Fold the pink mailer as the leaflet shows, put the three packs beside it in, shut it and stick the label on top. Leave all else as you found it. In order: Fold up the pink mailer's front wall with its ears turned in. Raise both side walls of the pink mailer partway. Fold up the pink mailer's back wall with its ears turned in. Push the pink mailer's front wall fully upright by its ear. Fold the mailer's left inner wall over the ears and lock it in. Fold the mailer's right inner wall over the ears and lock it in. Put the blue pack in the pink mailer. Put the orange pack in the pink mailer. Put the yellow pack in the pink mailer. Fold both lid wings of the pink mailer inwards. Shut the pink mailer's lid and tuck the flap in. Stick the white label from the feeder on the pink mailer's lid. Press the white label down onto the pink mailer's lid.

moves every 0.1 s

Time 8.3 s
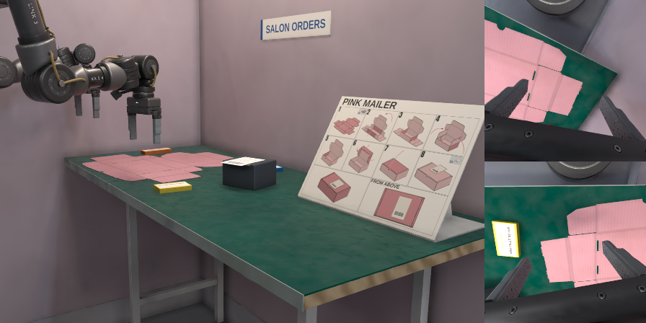C511 R426556622500600500428500570110e380510560 L361544695500600500428500569110e306506645

hold
B500500498
B500500491
B500500481
B500500472
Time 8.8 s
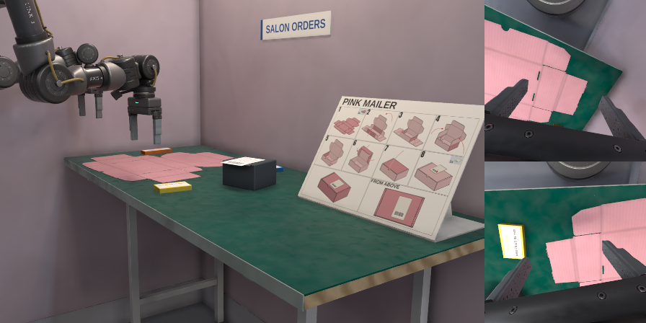C511 R428556618500600500431500572110e380510558 L366544693500600500430500572110e308506645

R501500499 B500500464
L501500499 B500500455
R500500499 L501500499 B500500447
R500500499 B500500441
B500500436
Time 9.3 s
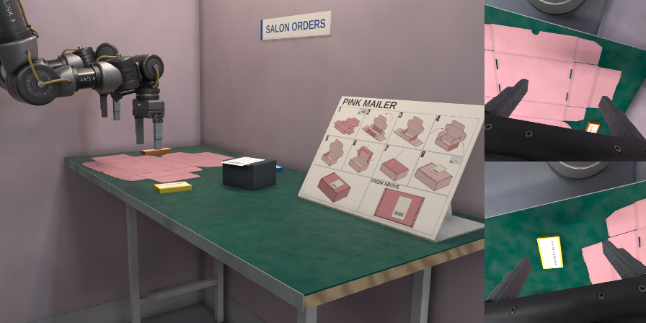C511 R434556594500600500446500584110e376510545 L388544680500600500445500584110e321506644

R500500499 B500500430
L501499499 B500500426
B500500422
B500500421
B500500418
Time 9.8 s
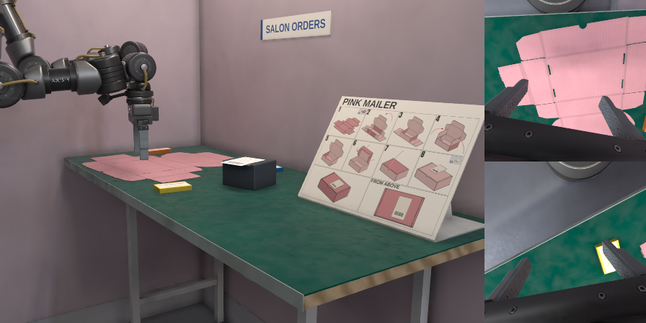C511 R435556556500600500473500596110e365510527 L416544652500600500472500596110e341506637

B500500419
B500500420
B500500422
B500500425
B500500427
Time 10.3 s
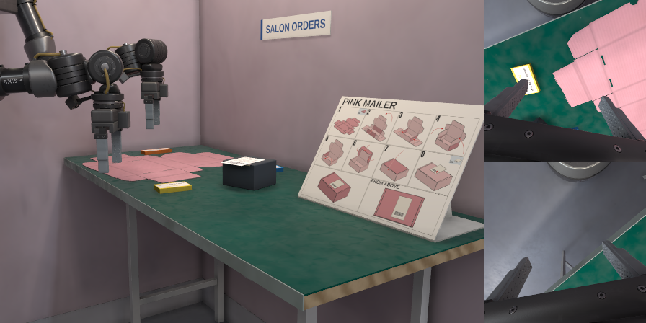C511 R424556519500600500502500600110e349510512 L434544616500600500501500600110e359506625

B500500433
L499500501 B500500439
B500500446
B500500454
B500500461
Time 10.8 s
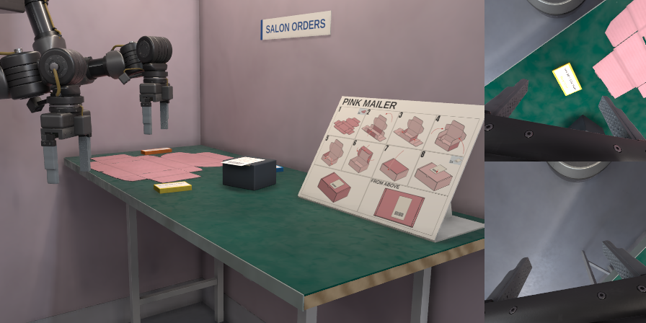C511 R411556496500600500523500597110e335510504 L440544589500600500522500597110e369506612

L500500501 B500500470
R501500501 B500500477
B500500487
R501499502 L500500501 B501500495
B507500501
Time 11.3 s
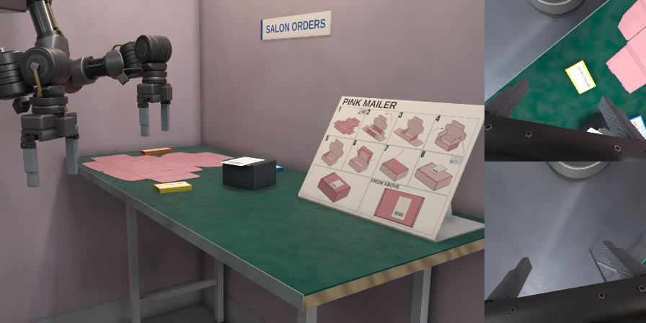C511 R406556490500600500529500596110e330510502 L441544581500600500528500596110e372506607

B518500503
L502501500 B529500503
B540500504
B548500505
B555500505
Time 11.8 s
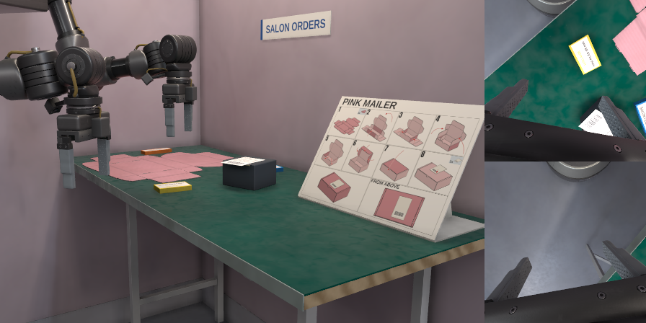C511 R427556486500600500528500596110e348510498 L461544577500600500527500596110e388506603

B560500505
B565500506
B566501507
B565501507
B562500504
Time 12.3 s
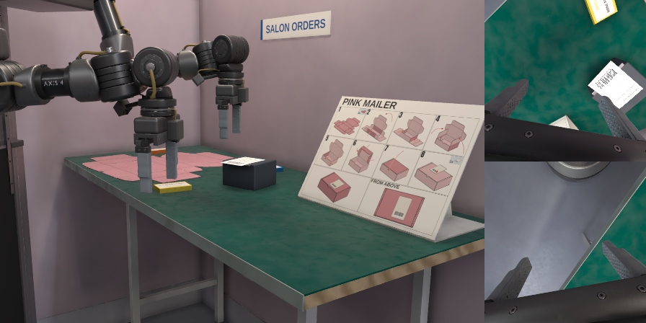C511 R463556479500600500525500597110e383510489 L495545571500600500524500597110e421506596

R498499500 B559500503
B553500505
B545500505
B536500503
B526500503
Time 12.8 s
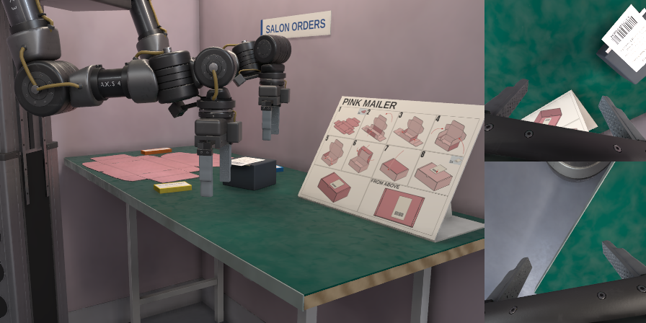C511 R489556474500600500524500597110e410510483 L519545567500600500523500597110e446506590

B515500502
hold
B500500504
B499500511
B500500519
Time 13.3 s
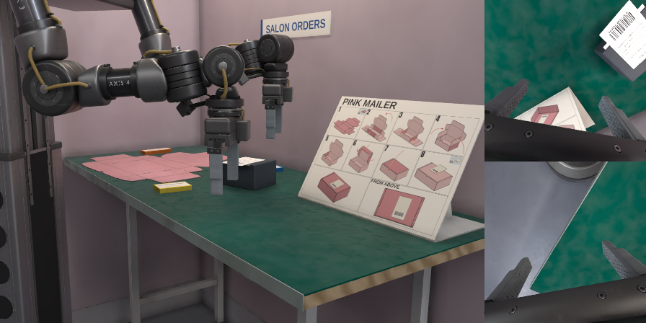C511 R492555476500600500522500598110e415510483 L520544570500600500521500598110e449506590

B500500526
R502501501 L502501501 B500500532
B500500538
R499499501 L498499501 B500500544
B500500550
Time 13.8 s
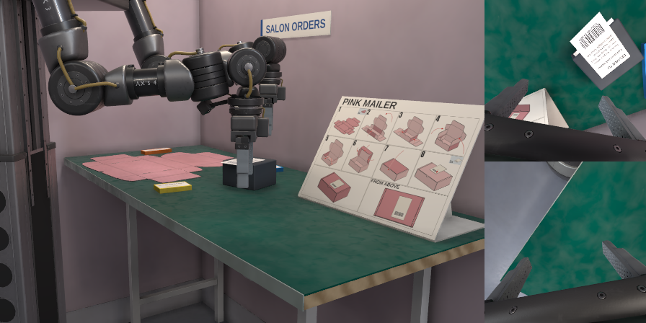C511 R502556492500600500508500600110e423510487 L516544589500600500507500600110e444506598

L500500501 B500500555
R501500501 B500500560
B500500565
B500500569
B500500572
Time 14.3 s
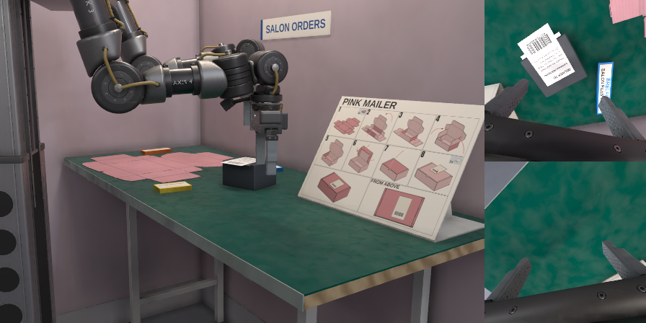C511 R513556522500600500483500599110e438510497 L503544619500600500482500598110e431506610

L499500500 B500500576
B500500579
B500500581
B500500581
B500500584
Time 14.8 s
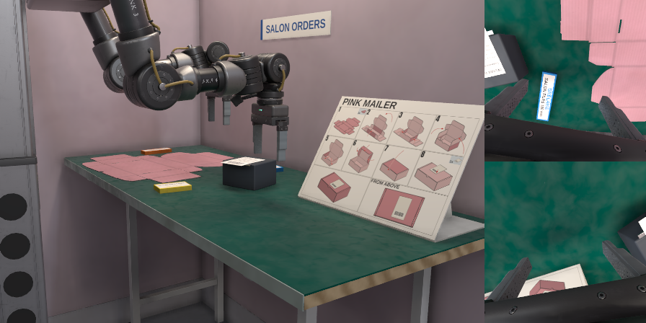C511 R516556561500600500454500589110e451510514 L477544651500600500454500589110e412506620

B500500585
L499500500 B500500584
B500500584
B500500582
B500500581
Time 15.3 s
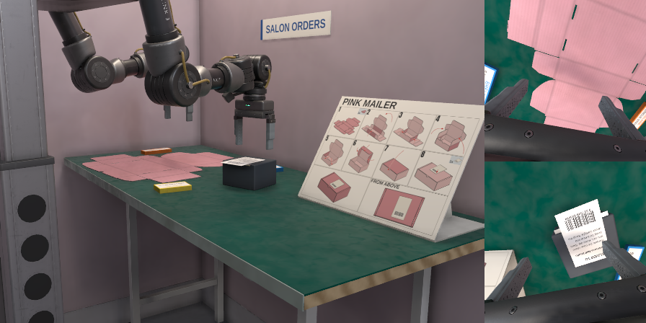C511 R506556601500600500429500570110e460510536 L441544674500600500428500569110e388506624

B500500578
B500500574
B500500571
B500500569
B500500563
